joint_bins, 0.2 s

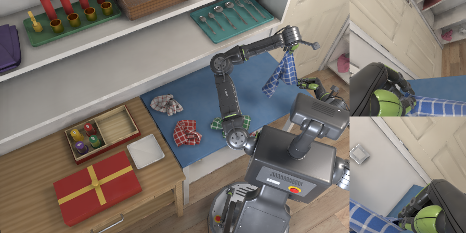R joints 56 39 -60 112 35 -31 114, 530 21 1035, 9 97 -23, 100 -10 0, 0, tips 14 41 126, 22 51 126, 4 50 127, -12 47 121, -28 49 109. L joints 122 34 -84 90 84 -87 51, 526 119 1214, 8 -1 -100, -99 12 -8, 0, tips 18 -48 123, 21 -63 125, 4 -46 125, -12 -51 121, -28 -53 110. Torso joints 374. Base. Camera -578 204 2206, 49 24 -84, 39 -92 -4

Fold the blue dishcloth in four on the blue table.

129 128 128 128 129 127 128 38 128 109 130 129 144 130 128 141 129 128 139 128 127 140 128 128 128 128 128 128 128 128 0 128 128 128 128 128 128 128 128 128 128 128 128 128 128 128 128 128 128 128
